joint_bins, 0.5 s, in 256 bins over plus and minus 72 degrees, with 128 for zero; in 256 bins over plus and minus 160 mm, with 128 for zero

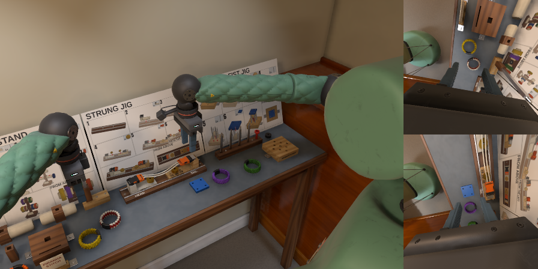R joints 76 44 -75 110 -98 98 -16, 735 -161 193, 1 0 -100, 99 -17 1, 43. L joints 83 48 -82 107 -94 94 -42, 761 212 202, 0 0 -100, 98 -18 0, 54. Torso joints 697. Camera 25 376 871, 62 -52 -58, -65 -76 -2

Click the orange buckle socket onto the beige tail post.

done
